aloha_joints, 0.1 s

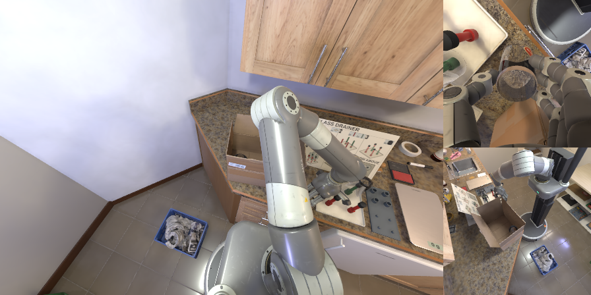R joints -30 61 -64 128 62 62 127, 431 -178 1042, 0 0 -100, -63 77 0, 59, tips 0 -42 176, 30 26 178, 0 40 178, -30 27 178. Torso joints 988. Base. Camera 11 178 1848, 57 17 -81, 29 -96 0
[-0.518, 1.057, -1.122, 2.230, 1.085, 1.081, 2.208, 0.39, 0.000, -0.042, 0.176, 0.030, 0.026, 0.178, 0.000, 0.040, 0.178, -0.030, 0.027, 0.178, 0.988, 0.000, 0.000, 0.000]

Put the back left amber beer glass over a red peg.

[-0.547, 1.015, -1.171, 2.242, 1.018, 1.098, 2.233, 0.29, 0.000, -0.027, 0.173, 0.030, 0.019, 0.176, 0.000, 0.033, 0.177, -0.030, 0.019, 0.176, 0.988, 0.000, 0.000, 0.000]
